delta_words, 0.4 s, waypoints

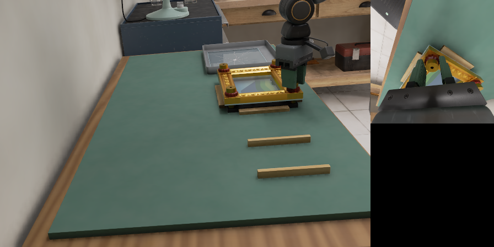R 258 360 997, 0 100 0, -71 0 -70, 31. Base. Camera 448, -3 42 91, 100 8 0

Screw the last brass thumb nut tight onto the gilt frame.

R right 0 ccw 55 B500500500
